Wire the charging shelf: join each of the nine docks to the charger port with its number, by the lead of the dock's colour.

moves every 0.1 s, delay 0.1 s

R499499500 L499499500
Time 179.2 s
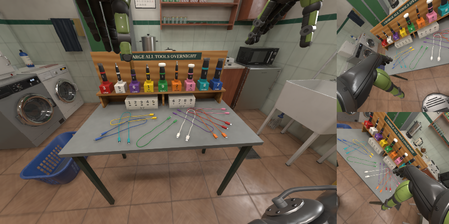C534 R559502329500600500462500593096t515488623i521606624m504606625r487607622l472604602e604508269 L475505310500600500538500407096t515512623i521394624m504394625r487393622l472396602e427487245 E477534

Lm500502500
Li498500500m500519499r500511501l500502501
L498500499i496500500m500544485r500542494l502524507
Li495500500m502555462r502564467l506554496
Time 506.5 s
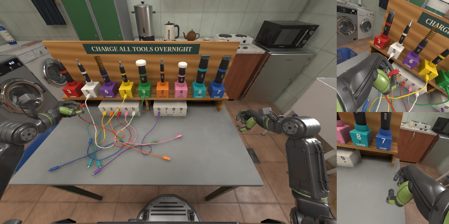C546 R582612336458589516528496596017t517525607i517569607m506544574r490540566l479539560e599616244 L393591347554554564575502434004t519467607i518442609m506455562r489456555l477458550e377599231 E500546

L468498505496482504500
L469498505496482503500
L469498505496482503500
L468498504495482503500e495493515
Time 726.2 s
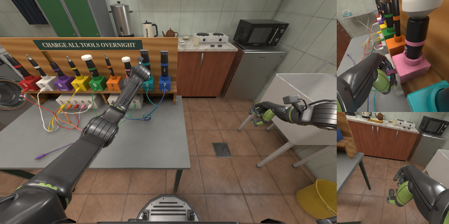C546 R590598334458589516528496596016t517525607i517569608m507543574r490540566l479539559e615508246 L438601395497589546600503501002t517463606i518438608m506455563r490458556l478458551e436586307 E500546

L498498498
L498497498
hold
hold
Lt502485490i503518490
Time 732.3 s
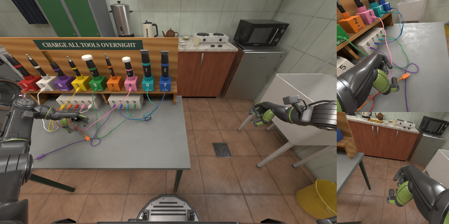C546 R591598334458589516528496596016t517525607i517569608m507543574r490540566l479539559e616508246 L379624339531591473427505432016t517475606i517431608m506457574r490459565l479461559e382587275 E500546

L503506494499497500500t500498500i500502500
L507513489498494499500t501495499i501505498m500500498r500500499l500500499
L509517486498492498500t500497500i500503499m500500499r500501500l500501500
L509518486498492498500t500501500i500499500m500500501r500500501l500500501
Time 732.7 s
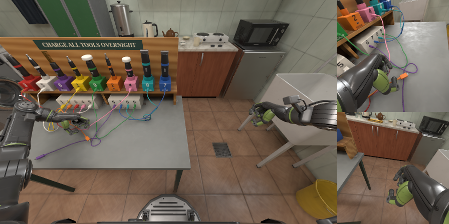C546 R590598334458589516527496596016t517525607i517569608m507543574r490540566l479539559e616508245 L381628336534590473431504428012t517472606i518434607m506457573r490459565l478461559e381593268 E500546

L508516488498494498500
L506511492499495498500t500502501
L503508496
L501508498
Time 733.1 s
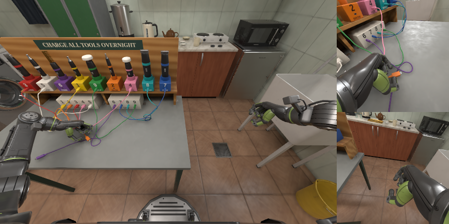C546 R591598334458589516527496596016t517525607i517569608m507543574r490540566l479539559e616508246 L384634332539589474438504422015t517474606i517432607m506457574r490459566l478461560e381598261 E500546

L501508499
L501507499
L500504499
hold
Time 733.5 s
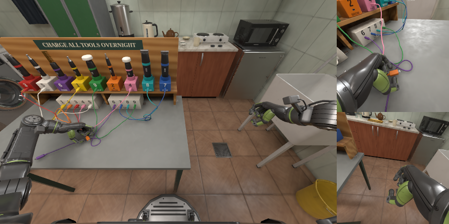C546 R591598334458589516527496596016t517525607i517569608m507543574r490540566l479539559e616508246 L385638332539588474438504422015t517474607i517432607m506457575r490459566l478461560e382598261 E500546

hold
hold
L501499500
L501500501t500495500i500504501
L501500501
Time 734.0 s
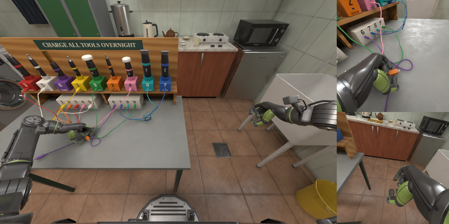C546 R591598334458589516527496596016t517525607i517569608m507543574r490540566l479539559e616508246 L385638332539588474438504422015t517474607i517432607m506457575r490459566l478461560e382598262 E500546

Li500505500
Li501505500
Li501505500
Lt500499500i501505500
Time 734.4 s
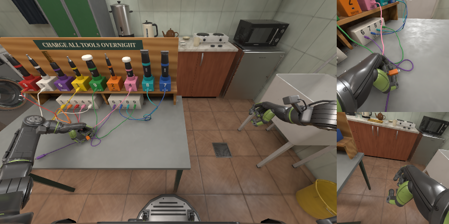C546 R591598334458589516528496596016t517525607i517569608m507543574r490540566l479539559e616508246 L385638332539588474438504422007t517469607i518438608m506457574r490459566l478461560e382598262 E500546

Lt500497500i500505500
Lt500496500i500501500
Lt501494497i501506497m500500499r500500499l501500499
Lt502482489i504518488m500500497r500500497l501500498
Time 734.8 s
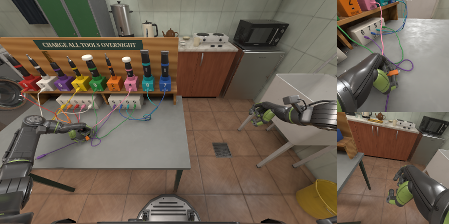C546 R590598334458589516527496596016t517525607i517569608m507543574r490540566l479539559e616508246 L385638332539588474438504422004t517468607i518441609m506457574r490459566l478461560e382598262 E500546

Lt504472480i506527478l501500497
Lt504470477i507529475m500500497r500500497
Lm500500497r500500497l500500497
Lt504470477m500500497
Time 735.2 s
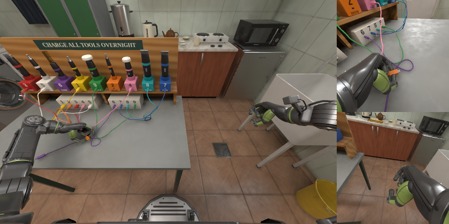C546 R591598334458589516527496596016t517525607i517569608m507543574r490540566l479539559e616508246 L385639332539588474438504422003t518466607i518440609m506456571r490459563l479461557e382598262 E500546

Lm500500497r500500497l500500498
Lm500500497r500500497l500499498
hold
Lt504471476i507531474m500500497r499499497l500499498
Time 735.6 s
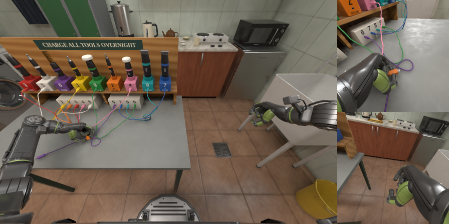C546 R591598334458589516527496596016t517525607i517569608m507543574r490540566l479539559e616508246 L385639332539588474438504422002t518465607i518440609m506456566r490459558l479459553e382598262 E500546

hold
Lm500500497l500499498
L500498500
L500492500498500497500m500499498r500499499
L499486499495500494500
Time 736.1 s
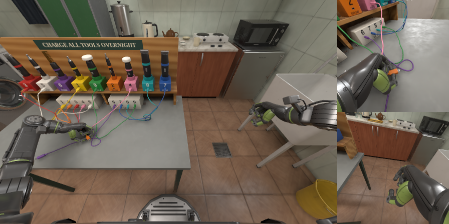C546 R591598334458589516527496596016t517525607i517569608m507543574r490540566l479539559e616508246 L385637333540587473438504422002t518464606i518439609m506456563r490459557l478458552e382598263 E500546

L499484500493500492500
L499485500491500490500
L500484500489500487500
L500483500488500486500
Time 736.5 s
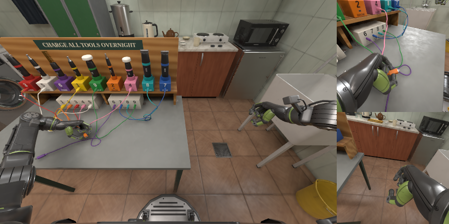C546 R591598334458589516528496596016t517525607i517569608m507543574r490540566l479539559e616508246 L385630332553576462439504421002t518464606i518439609m506455563r490458556l478458551e383592272 E500546

L501482499488499486500
L503482499490498487500
L502488499494499492500
L501495498
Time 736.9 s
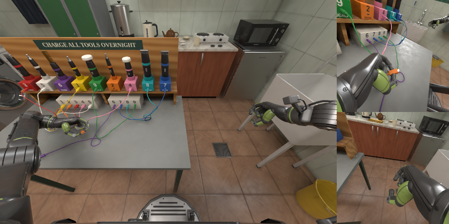C546 R591598334458589516528496596016t517525607i517569608m507543574r490540566l479539559e616508245 L386623332566559453441503420002t518464606i518439609m506455563r490458556l478458551e386583282 E500546

hold
hold
hold
L505494499499496499500
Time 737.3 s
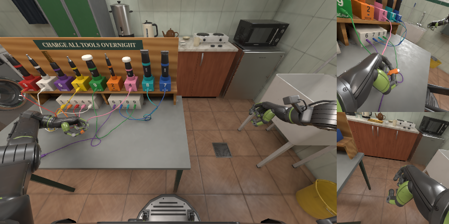C546 R591598334458589516527496596016t517525607i517569608m507543574r490540566l479539559e616508245 L386623332566558453440503420002t518464606i518439609m506455563r490458556l478458551e385584282 E500546

L510488496498492498500
L512485493498491497500e490526461
L513484493499491497500e489517464
L519481492499488497500e491518458
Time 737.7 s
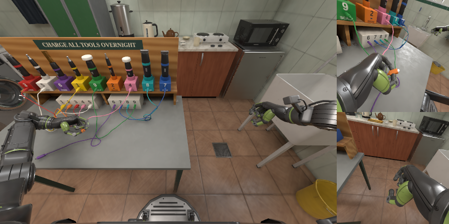C546 R591598334458589516527496596016t517525607i517569608m507543574r490540566l479539559e616508246 L391618330573555460451503413002t518464606i518439609m506455563r490458556l478458551e382594266 E500546

L524477491499484496500
L527473492498483495500
L528471495497484493500e505519466
L528471501497485489500e511520479
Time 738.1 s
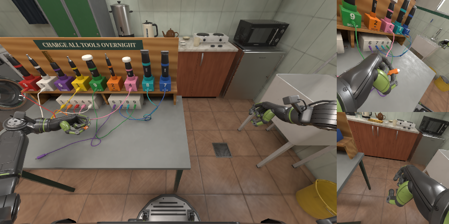C546 R591598334458589516527496596016t517525607i517569608m507543574r490540566l479539559e616508246 L403607328584549478473503404002t518464606i518439609m506455563r490458556l478458551e381603248 E500546

L527473506497487486500
L525474510497489484500
L524475513497491483500
L524476514498491483500
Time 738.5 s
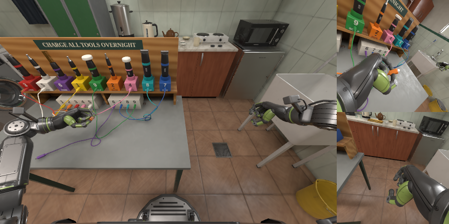C546 R591598334458589516527496596016t517525607i517569608m507543574r490540566l479539559e616508246 L414594333596527492491502400002t518464606i518439609m506455563r490458556l478458551e386609245 E500546

L523477514499490484500
L518481514500487489500
L513486513500483494500
L505491511500482499500
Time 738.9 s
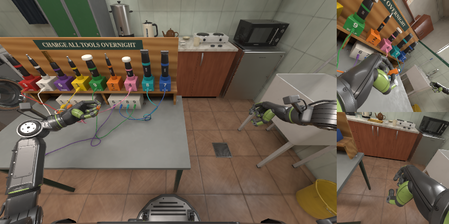C546 R590598334458589516527496596016t517525607i517569608m507543574r490540566l479539559e615508246 L422586340599511511511501401002t518464606i518439609m506455563r490458556l478458551e392615243 E500546

L499496509499482504500
L497499508499482506500
L496501508498482507500
L496501508497483507500
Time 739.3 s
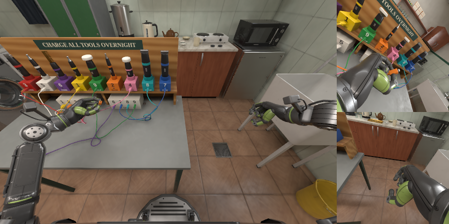C546 R590598334458589516527496596016t517525607i517569608m507543574r490540566l479539559e615508246 L421585345591519537538502407002t518464606i518439609m506455563r490458556l478458551e391615238 E500546

L496500509497483507500e502502498
L496501509497482507500
L496500509497482506500
L496500509496483506500
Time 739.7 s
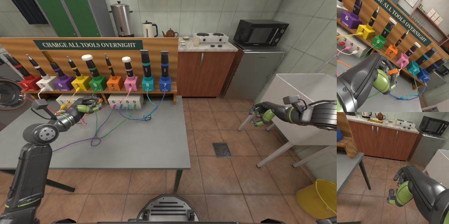C546 R590598334458589516528496596016t517525607i517569608m507543574r490540566l479539559e615508246 L419586350576529558560503420002t518464606i518439609m506455563r490458556l478458551e394617239 E500546

L497501510495482506500
L496501510494482506500
L496500510494482505500
L496500510494482505500
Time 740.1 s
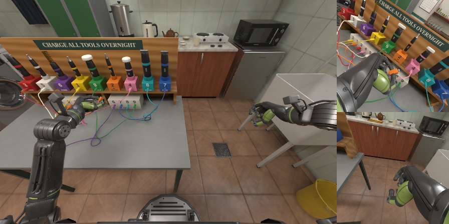C546 R590598334458589516528496596016t517525607i517569608m507543574r490540566l479539559e615508246 L416587355555540573579502439002t518464606i518439609m506455563r490458556l478458551e402621248 E500546

L496500510494482505500
L496501510494483505500
L496501510494483504500
L496500511493482503500
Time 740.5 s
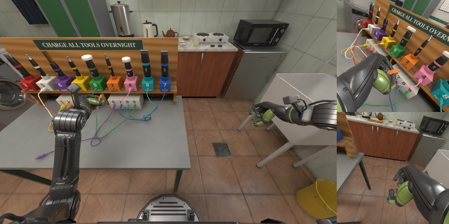C546 R590598334458589516528496596016t517525607i517569608m507543574r490540566l479539559e615508246 L414588360532550581592503461002t518464606i518439609m506455563r490458556l478458551e410622260 E500546

L496500511493482503500
L496501511493483502500
L496501511493483502500
L497502513491484502500
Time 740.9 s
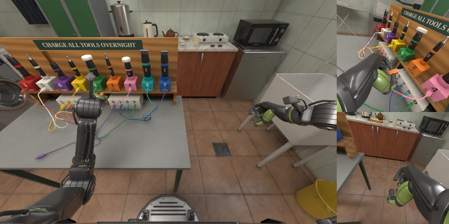C546 R590598334458589516528496596016t517525607i517569608m507543574r490540566l479539559e615508246 L411589365509559580599503487002t518464606i518439609m506455563r490458556l478458551e418619273 E500546

L497505516488486501500e512483532
L498510519485492501500e508480530
L498514521482497501500e506480527
L499515521482499501500
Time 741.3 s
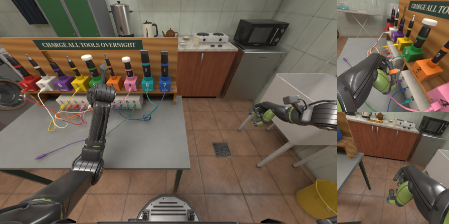C546 R590598334458589516528496596016t517525607i517569608m507543574r490540566l479539559e615508245 L410594373497576565600504500002t518464606i518439609m506455563r490458556l478458551e423611286 E500546

L499514520483500500500
L500511516487500500500
L500508511491500500500
L499504505495500500500
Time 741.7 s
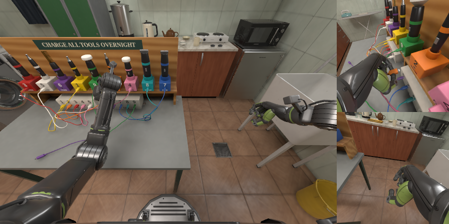C546 R590598334458589516528496596016t517525607i517569608m507543574r490540566l479539559e615508245 L410600380496587548600505499002t518464606i518439609m506455563r490458556l478458551e426603294 E500546

hold
hold
hold
hold
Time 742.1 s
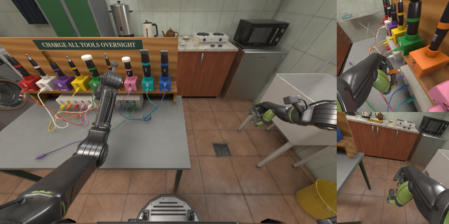C546 R590598334458589516528496596016t517525607i517569608m507543574r490540566l479539559e615508245 L410601380497588547600504499002t518464606i518439609m506455563r490458556l478458551e426603295 E500546

hold
L498500499
hold
L498499499
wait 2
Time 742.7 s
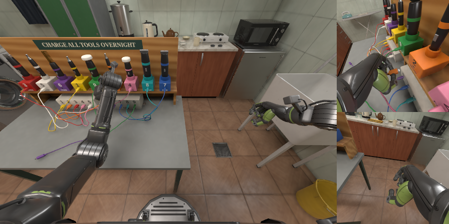C546 R590598334458589516527496596016t517525607i517569608m507543574r490540566l479539559e615508245 L410601380497588547600504499002t518464606i518439609m506455563r490458556l478458551e425603294 E500546

L501499507500499500500
L503499516499498499500
L503499518499497499500
L503499516500498499500
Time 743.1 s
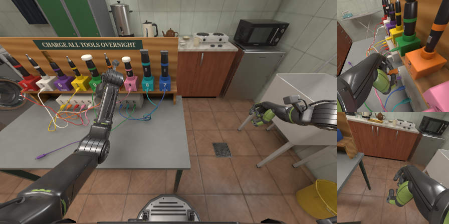C546 R590598334458589516528496596016t517525607i517569608m507543574r490540566l479539559e615508245 L411601386496589546600504502002t518464606i518439609m506455563r490458556l478458551e428598298 E500546

L502499509500499499500
hold
hold
L498499503502500500500
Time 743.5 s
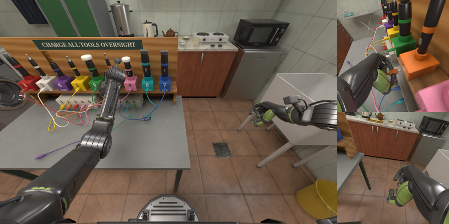C546 R590598334458589516528496596016t517525607i517569608m507543574r490540566l479539559e615508245 L412601389496589546600503503002t518464606i518439609m506455563r490458556l478458551e430596300 E500546

L498499508503501500500
L499499508
L500499505
L500497502
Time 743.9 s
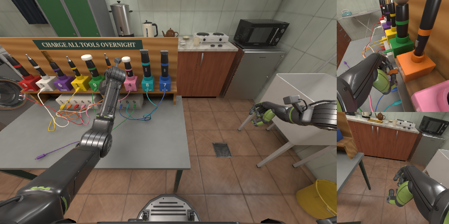C546 R590598334458589516528496596016t517525607i517569608m507543574r490540566l479539559e615508245 L412601392497588548600503502002t518464606i518439609m506455563r490458556l478458551e430595301 E500546

L500497500
L500498500
L499501500
L498502500
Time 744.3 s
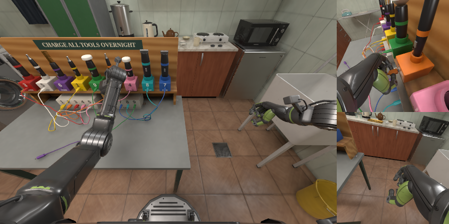C546 R590598334458589516527496596016t517525607i517569608m507543574r490540566l479539559e615508245 L412600392497588548600503502002t518464606i518439609m506455563r490458556l478458551e430595301 E500546

L497503500
L498501500t505473479r500499499l500500499
L499498499
L500497500500499500500
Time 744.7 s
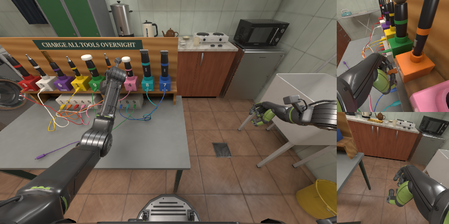C546 R590598334458589516528496596016t517525607i517569608m507543574r490540566l479539559e615508245 L411601392497587548600503502000t517463605i518440608m506455563r490457556l478458551e430595301 E500546

L500498501500498500500
L500499502500498500500
L500499502
hold
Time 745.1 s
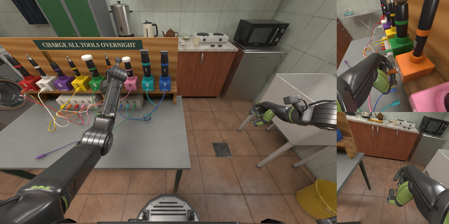C546 R590598334458589516527496596016t517525607i517569608m507543574r490540566l479539559e615508246 L411601393495588548600503504000t517463605i518440607m506455563r490457555l478458551e431594302 E500546

hold
L500498496
L500498490
L499500488
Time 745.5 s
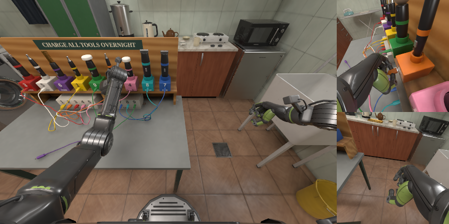C546 R590598334458589516528496596016t517525607i517569608m507543574r490540566l479539559e615508245 L412601391495587548600503504000t517463605i518440607m506455563r490457555l478458551e431595301 E500546

L498500489
L499498493
L499499497t505473478i507531476
hold
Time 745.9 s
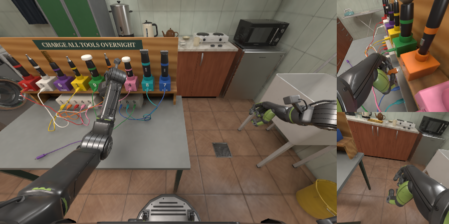C546 R590598334458589516527496596016t517525607i517569608m507543574r490540566l479539559e615508245 L412601388495588548600503504000t517463605i518440607m506455563r490457555l478458551e430597299 E500546

hold
hold
hold
L499499502497500500500
L499499506494501500500
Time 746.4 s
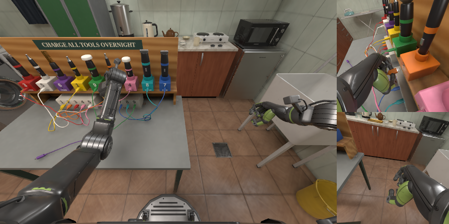C546 R590598334458589516528496596016t517525607i517569608m507543574r490540566l479539559e615508245 L412601389495588548600503504000t517463605i518440607m506455563r490457555l478458551e430596300 E500546

L499499507493502500500
L499500505494501500500
L499499504496501500500
L499499503
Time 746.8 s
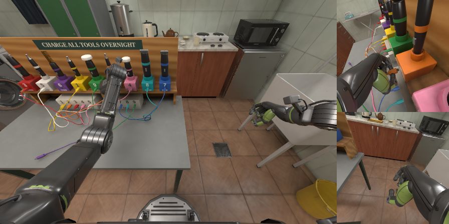C546 R590598334458589516528496596016t517525607i517569608m507543574r490540566l479539559e615508245 L412602391496592539600503502000t517463605i518440607m506455563r490457555l478458551e431591304 E500546

L498501501
L498502500
L499500500
L500497500
